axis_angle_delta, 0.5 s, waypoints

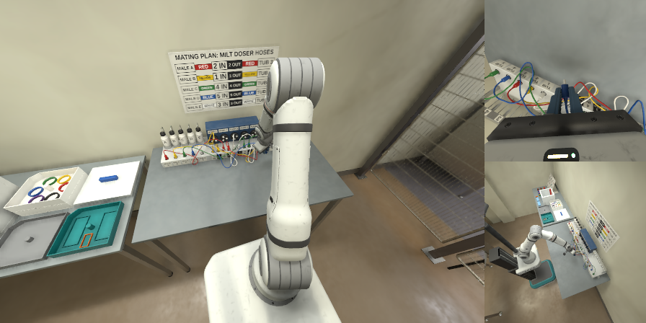R 592 -191 129, 33 -25 -91, -27 90 -34, 14. Base. Head -17 47. Camera -1 127 747, 65 -20 -73, -29 -96 0

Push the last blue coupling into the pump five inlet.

position: 7.7 1.0 0.4; rotation: 0.51 -0.77 -0.38 37.5; gripper: 0.0
base: 0.0 0.0 0.0
head: 0.0 -0.2
